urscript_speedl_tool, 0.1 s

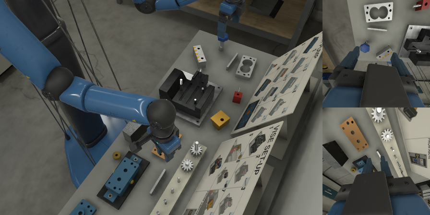R -36 846 417, 0 100 1, 65 1 -76, 26. L 216 789 923, 0 100 0, -63 0 -77, 94. Base. Camera 973, -5 82 57, 100 6 0

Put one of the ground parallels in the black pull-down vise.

speedl(in_tool([-0.094, 0.017, 0.149, 0.03, 0.02, -0.94]), a=5) # right
rq_move(184) # right
speedl(in_tool([0.000, 0.000, 0.000, 0.00, 0.00, 0.00]), a=5) # left
rq_move(0) # left
set_base([0.000, 0.000, 0.00])
